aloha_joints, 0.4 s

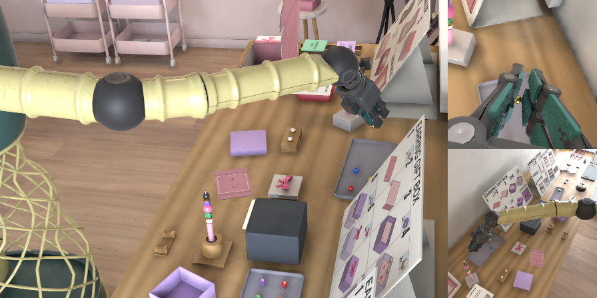R joints 86 8 89 43 101 51 -22, 1091 89 109, 38 46 -80, 79 -62 2, 11. Torso joints 604. Camera 1055 -1343 945, -20 82 -54, 98 19 -8
[1.495, 0.144, 1.553, 0.746, 1.756, 0.883, -0.389, 0.10, 0.604]

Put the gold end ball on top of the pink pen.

[1.591, 0.378, 1.420, 1.162, 1.584, 0.805, 0.094, 0.07, 0.603]
